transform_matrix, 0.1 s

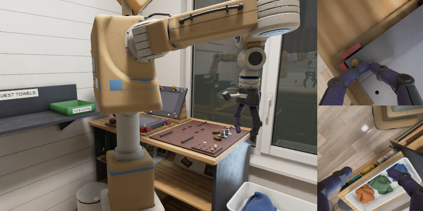R 323 -331 1091, 0 0 -100, 17 99 0, 61, tips 0 -39 146, 0 38 147. L 59 705 932, 2 38 -93, 100 -7 0, 0, tips 0 6 146, 0 -8 147. Base. Camera -159 -852 1310, 33 93 -19, 94 -33 0
right matrix: -0.986 0.169 -0.001 0.323 0.169 0.986 0.000 -0.331 0.001 0.000 -1.000 1.091; gripper: 0.061; thumb: 0.000 -0.039 0.146; index: 0.000 0.038 0.147
left matrix: 0.063 0.998 0.025 0.059 0.924 -0.068 0.376 0.705 0.377 -0.001 -0.926 0.932; gripper: 0.000; thumb: 0.000 0.006 0.146; index: 0.000 -0.008 0.147
base: 0.000 0.000 0.000

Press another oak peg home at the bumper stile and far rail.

right matrix: -0.986 0.169 -0.001 0.323 0.169 0.986 0.000 -0.331 0.001 -0.001 -1.000 1.091; index: 0.000 0.039 0.147
left matrix: 0.065 0.998 0.024 0.059 0.926 -0.069 0.372 0.704 0.373 -0.002 -0.928 0.920; thumb: 0.000 -0.001 0.143; index: 0.000 0.005 0.141
